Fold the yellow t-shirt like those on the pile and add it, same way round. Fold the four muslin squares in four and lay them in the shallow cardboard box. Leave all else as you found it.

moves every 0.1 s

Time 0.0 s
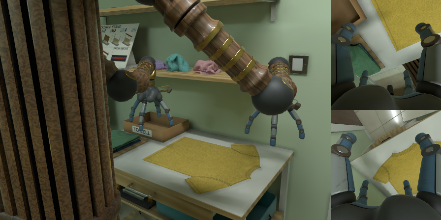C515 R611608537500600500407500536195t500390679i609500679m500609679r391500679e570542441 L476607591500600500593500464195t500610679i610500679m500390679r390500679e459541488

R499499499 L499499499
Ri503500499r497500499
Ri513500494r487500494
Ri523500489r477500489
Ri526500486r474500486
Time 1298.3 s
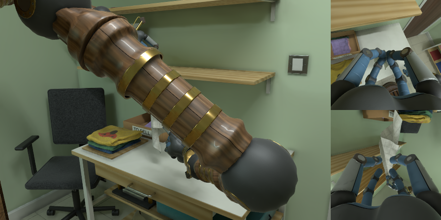C515 R506593510478498597429432482037t500471679i529500679m500528679r471500679e532550347 L486530559569567528573438470003t500513676i511501675m502490675r490503674e342451564

R494505500501501505500t500501500i499500500m500499500r501500500 L499499499507506502500
R496503500501500503500 L499499499504503501500
L498499499502502501500
hold
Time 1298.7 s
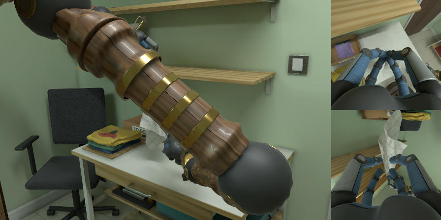C515 R505595510478496597432429482035t500472679i528500679m500527679r472500679e531551348 L486530559569567528572442463002t500513676i511501675m502490675r490503674e343448563

R499499500500500500500
hold
hold
hold
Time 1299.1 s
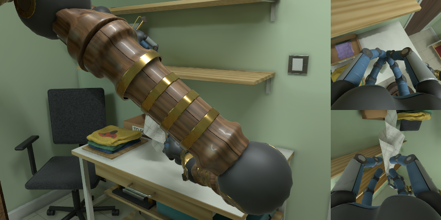C515 R505595510478496597432429482035t500472679i528500679m500527679r472500679e531551348 L486530559569567528572442463002t500513676i511501675m502490675r490503674e343447563

hold
hold
hold
hold
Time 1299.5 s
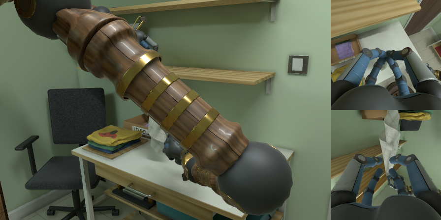C515 R505595510478496597432429482035t500472679i528500679m500527679r472500679e531551348 L486530559569567528572442463002t500513676i511501675m502490675r490503674e343447563

hold
hold
R499500499
hold
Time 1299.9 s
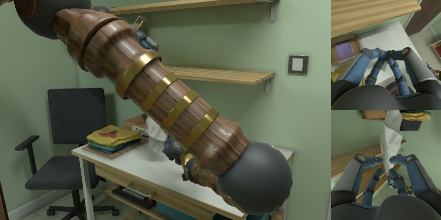C515 R505595510478496597432429482035t500472679i528500679m500527679r472500679e531551348 L486530559569567528572442463002t500513676i511501675m502490675r490503674e343447563

hold
hold
hold
hold
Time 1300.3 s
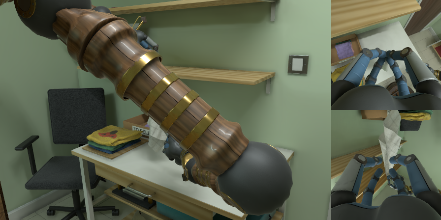C515 R505595510478496597432429482035t500472679i528500679m500527679r472500679e531551348 L486530559569567528572442463002t500513676i511501675m502490675r490503674e343447563

hold
hold
hold
hold
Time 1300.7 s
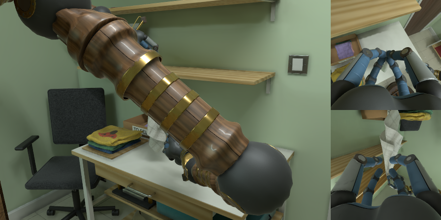C515 R505595510478496597432429482035t500472679i528500679m500527679r472500679e531551348 L486530559569567528572442463002t500513676i511501675m502490675r490503674e343447563

hold
hold
hold
hold
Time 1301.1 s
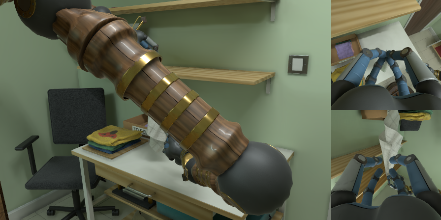C515 R505595510478496597432429482035t500472679i528500679m500527679r472500679e531551348 L486530559569567528572442463002t500513676i511501675m502490675r490503674e343447563

hold
hold
hold
hold
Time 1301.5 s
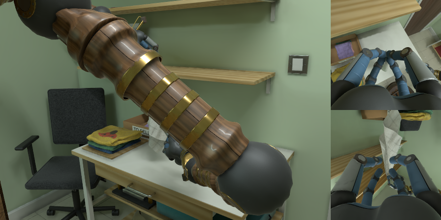C515 R505595510478496597432429482035t500472679i528500679m500527679r472500679e531551348 L486530559569567528572442463002t500513676i511501675m502490675r490503674e343447563

hold
hold
hold
hold
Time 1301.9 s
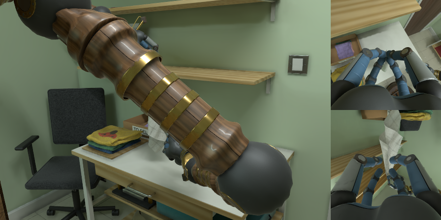C515 R505595510478496597432429482035t500472679i528500679m500527679r472500679e531551348 L486530559569567528572442463002t500513676i511501675m502490675r490503674e343447563

hold
hold
hold
hold
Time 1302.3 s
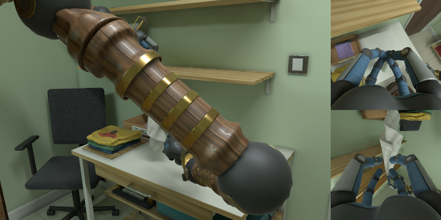C515 R505595510478496597432429482035t500472679i528500679m500527679r472500679e531551348 L486530559569567528572442463002t500513676i511501675m502490675r490503674e343447563

hold
hold
hold
hold
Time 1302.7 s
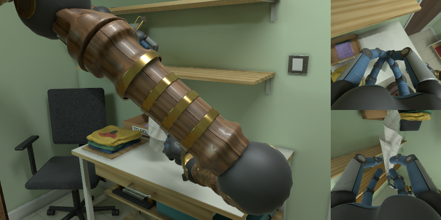C515 R505595510478496597432429482035t500472679i528500679m500527679r472500679e531551348 L486530559569567528572442463002t500513676i511501675m502490675r490503674e343447563

hold
hold
hold
hold
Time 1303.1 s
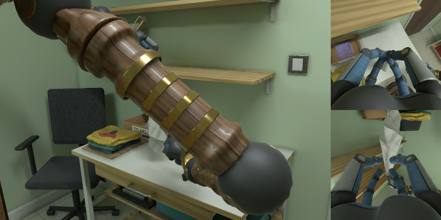C515 R505595510478496597432429482035t500472679i528500679m500527679r472500679e531551348 L486530559569567528572442463002t500513676i511501675m502490675r490503674e343447563

hold
hold
hold
hold
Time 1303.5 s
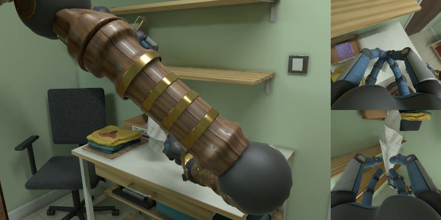C515 R505595510478496597432429482035t500472679i528500679m500527679r472500679e531551348 L486530559569567528572442463002t500513676i511501675m502490675r490503674e343447563

hold
hold
hold
hold
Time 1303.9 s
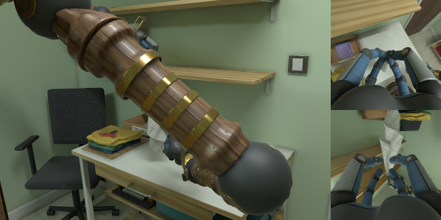C515 R505595510478496597432429482035t500472679i528500679m500527679r472500679e531551348 L486530559569567528572442463002t500513676i511501675m502490675r490503674e343447563

hold
hold
hold
hold
hold
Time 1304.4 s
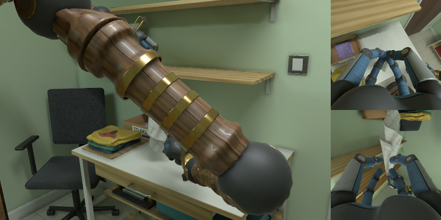C515 R505595510478496597432429482035t500472679i528500679m500527679r472500679e531551348 L486530559569567528572442463002t500513676i511501675m502490675r490503674e343447563

hold
hold
hold
hold
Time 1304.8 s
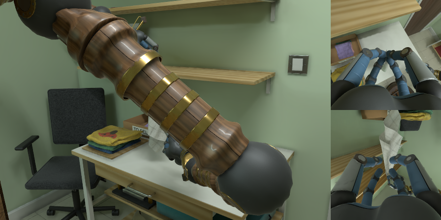C515 R505595510478496597432429482035t500472679i528500679m500527679r472500679e531551348 L486530559569567528572442463002t500513676i511501675m502490675r490503674e343447563

hold
hold
hold
hold
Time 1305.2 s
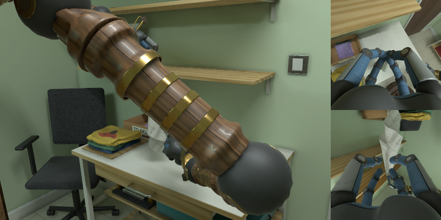C515 R505595510478496597432429482035t500472679i528500679m500527679r472500679e531551348 L486530559569567528572442463002t500513676i511501675m502490675r490503674e343447563

hold
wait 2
Re506495505
Re513489509
Re517486512
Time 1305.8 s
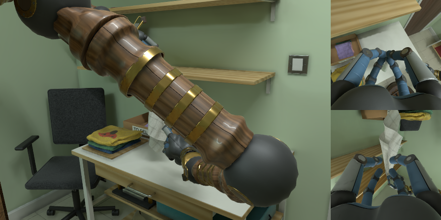C515 R505595510478496597432429482035t500472679i528500679m500527679r472500679e533549350 L486530559569567528572442463002t500513676i511501675m502490675r490503674e343447563

Re518484513
Re518483515
Re518482517
R498499499e518482518
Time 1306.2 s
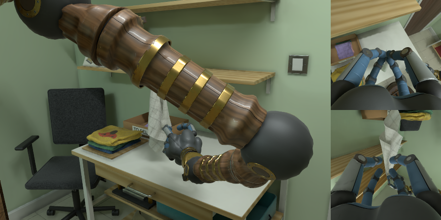C515 R505595510478496597432429482035t500472679i528500679m500527679r472500679e541542356 L486530559569567528572442463002t500513676i511501675m502490675r490503674e343447563

Re518481520
Re518480523
Re518478525
R499500501500501500500e514483523
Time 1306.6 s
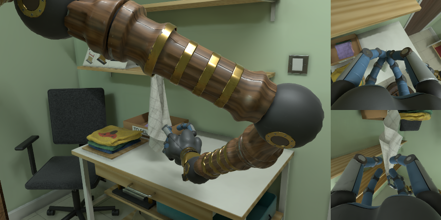C515 R505595510478496597432429482035t500472679i528500679m500527679r472500679e549532365 L486530559568567528572442463002t500513676i511501675m502490675r490503674e343447563

R496500503500503500500e500502507
R492500505499505500500e487521490
R490500508499508500500
R489500511499511500500
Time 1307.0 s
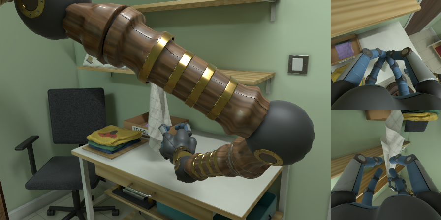C515 R502595513488497599430429489035t500472679i528500679m500527679r472500679e544539362 L486530559569567528572442463002t500513676i511501675m502490675r490503674e343447563

R488500513498511500500
R489500515498511500500 L499500500
R489500516499511500500e464540498
R490500516499511499500
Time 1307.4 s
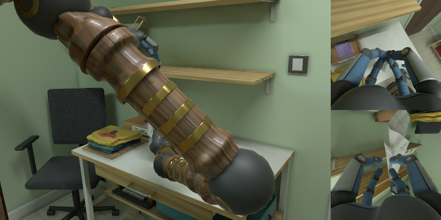C515 R498596520505499600430429503035t500472679i528500679m500527679r472500679e528558357 L486530559569567528572442463002t500513676i511501675m502490675r490503674e343448563

R491500516498511499500
R491500517498510500500
R493500518499510500500
R494500519499510500500
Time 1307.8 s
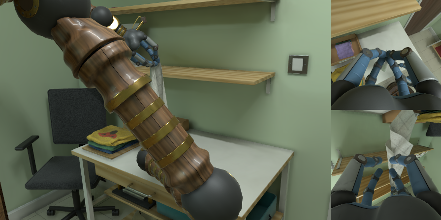C515 R495596528520501598431429515035t500472679i528500679m500527679r472500679e517570363 L486530559569567528572442463002t500513676i511501675m502490675r490503674e343448563

R494500518498508501500e489513526
R496500516498507501500e493509524
R498500511499506500500
R498499507500504500500
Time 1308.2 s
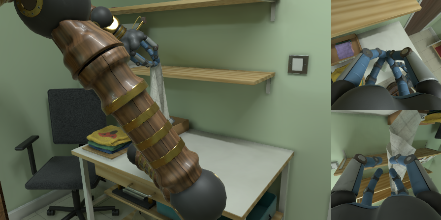C515 R494597535529504596433429523035t500472679i528500679m500527679r472500679e512575372 L486530559569567528572442463002t500513676i511501675m502490675r490503674e343448563

hold
hold
R500499499
hold
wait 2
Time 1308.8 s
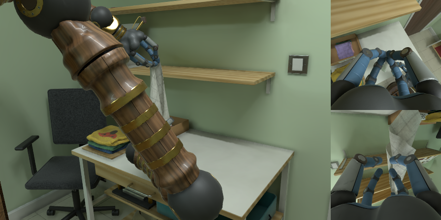C515 R494596536530504595434429524035t500472679i528500679m500527679r472500679e511576373 L486530559569567528572442463002t500513676i511501675m502490675r490503674e343448563

R497500501
R495500504
R493500508
R492500510
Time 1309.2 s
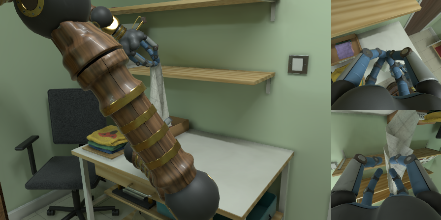C515 R492597539530503595434429523035t500472679i528500679m500527679r472500679e509577375 L486530559569567528572442463002t500513676i511501675m502490675r490503674e343448563

R494500508
R499499506
R502499506
R504500507
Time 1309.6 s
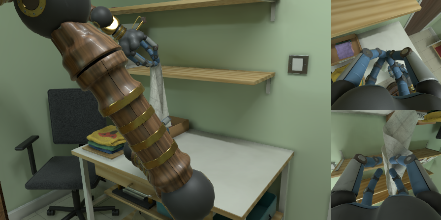C515 R491597542530503595434429524035t500472679i528500679m500527679r472500679e508579379 L486530559569567528572442463002t500513676i511501675m502490675r490503674e343448563

R506500508
R507500509
R507499509
R507499508
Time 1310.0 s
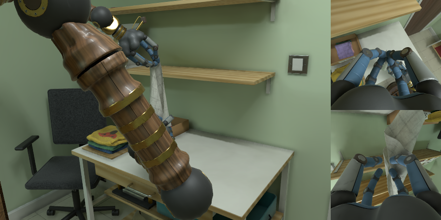C515 R494597547530503595434429523035t500472679i528500679m500527679r472500679e507579382 L486530559569567528572442463002t500513676i511501675m502490675r490503674e343448563

R506499506
R504500504
hold
hold
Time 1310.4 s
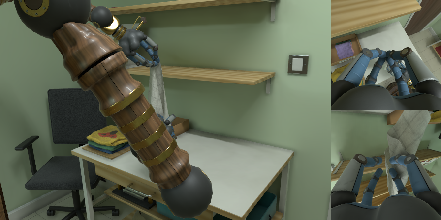C515 R496597549530503595434429523035t500472679i528500679m500527679r472500679e507579384 L486530559569567528572442463002t500513676i511501675m502490675r490503674e343448563

hold
hold
hold
hold
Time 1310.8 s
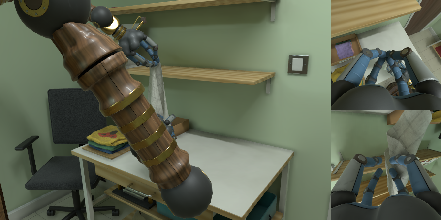C515 R496597549530503595434429523035t500472679i528500679m500527679r472500679e507579384 L486530559569567528572442463002t500513676i511501675m502490675r490503674e343448563

hold
hold
hold
hold
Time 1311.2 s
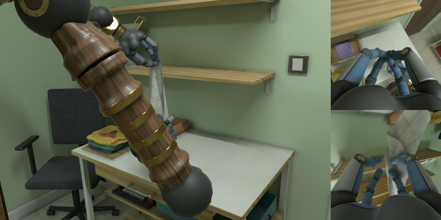C515 R496597549530503595434429523035t500472679i528500679m500527679r472500679e507579384 L486530559569567528572442463002t500513676i511501675m502490675r490503674e343448563

hold
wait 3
R500498499t500503500i497500500m500498500r503500500
R500498500500501499500t500504499i494500498m500495498r506500498
Rt500502500i498500500m500498500r503500500
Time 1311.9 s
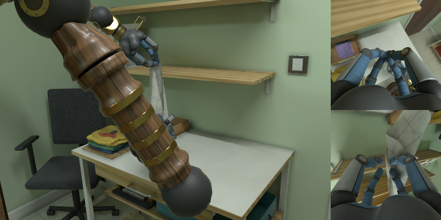C515 R496597549531503595433430524029t500475678i524500678m500525678r476500678e507579384 L486530559569567528572442463002t500513676i511501675m502490675r490503674e343448563

R500499500500500500500t500503499i496500498m500496498r505500498
R500499499t500510495i486500493m500486493r514500493
Rt500501500i500500501m500500501r501500500
Rt500503499i494500498m500495498r506500498
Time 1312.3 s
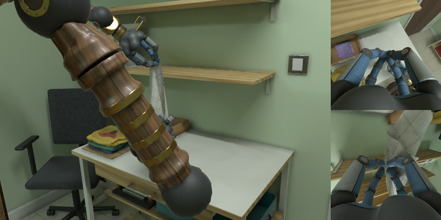C515 R496597549531503595433430524019t500480677i519500676m500519676r483500676e507579384 L486530559569567528572442463002t500513676i511501675m502490675r490503674e343448563

Rt500496503i506500504m500506504r494500504
Rt500501499i498500499m500498499r501500499
Rt500506497i491500496m500491496r508500496
R500499499t500501502i500500502m500500502r499500502
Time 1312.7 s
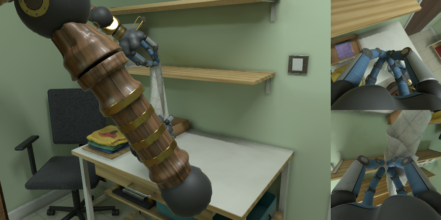C515 R496597549531503595433430524012t500483676i514500675m500515675r486500675e507579384 L486530559569567528572442463002t500513676i511501675m502490675r490503674e343448563

Rt500501500i497500499m500498499r502500499
R500499500t500496503i505500504m500505504r495500504
Rt500502499i497500499m500497499r503500499
Rt500510495i487500493m500487493r512500493
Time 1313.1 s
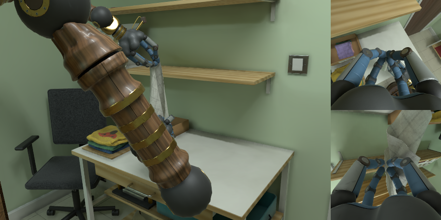C515 R496597549530503595433430524014t500482677i515500677m500516677r485500677e507579384 L486530559569567528572442463002t500513676i511501675m502490675r490503674e343448563

R500498499t500502501i500500501m500499501r500500501
Rt500502499i496500498m500496498r504501498
Rt500508495i486499492m499487493r513501493
Rt500512493i482500489m500482489r518501489
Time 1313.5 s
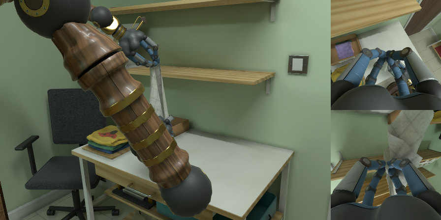C515 R496597549531503595433430524005t500487676i511501675m502512675r489498675e507579384 L486530559569567528572442463002t500513676i511501675m502490675r490503674e343448563

Rt500512493i482499489m499482489r518502489
Rt500516490i475499483m499475483r524502483
Rt500517489i474499482m499474482r525502482
hold
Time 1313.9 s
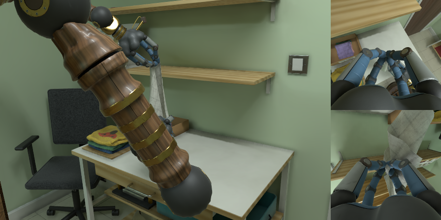C515 R496597549531503595433430524003t500488675i509501675m501511675r489497675e507579384 L486530559569567528572442463002t500513676i511501675m502490675r490503674e343448563

Ri475499481r526503482
Rm499474481
hold
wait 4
R502498497500497500500e505497497
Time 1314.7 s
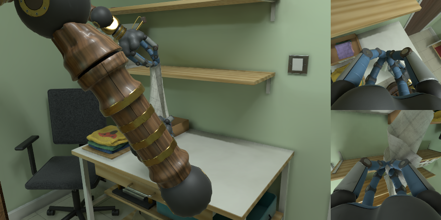C515 R496597549530504595433430524003t500488675i509501675m501511675r489497675e507579384 L486530559569567528572442463002t500513676i511501675m502490675r490503674e343448563

R506497496499493500500e515491493 L500500498
R510496494499490500500e525484490 L500501497
R512495493499487500500 L500501496501500500500
R514494492499486500500 L499501495
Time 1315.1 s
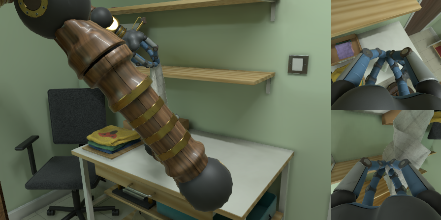C515 R501595547514505599430430514003t500488676i509500675m501511675r489497675e517573380 L486531558569567529572442463002t500513676i511501675m502490675r490503674e343448564

R513493493499486500500 L498502494501500499500
R512493493499485500500 L498502494
R513493494499485500500e493503485 L498502495
R513494494498486500500e472520487 L498502494
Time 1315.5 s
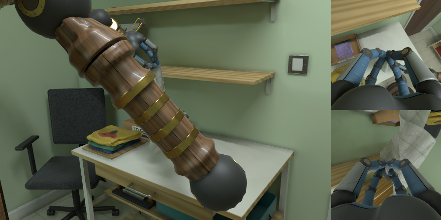C515 R506592545492507599429430499003t500488676i509500675m501511675r490497675e522568373 L486532556569566529572442462002t500513676i511501675m502490675r490503674e343451564

R513495494498486500500i475500482e464526494 L498503493
R513494495499486500500 L498503493
R512491495500486500500 L499503494501501499500
R512493495498487498500 L499503494
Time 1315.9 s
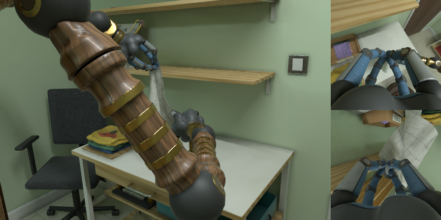C515 R511590543472509596430430486003t500488676i509500675m501511675r489497675e512575372 L486534554570565529571441461002t500513676i511501675m502490675r490503674e343453565

R513492495496488496500 L498503492501500500500
R513491495495488495500 L498503490
R514490495495488494500 L498503489
R513490496495489493500e534472513 L497503489501499500500
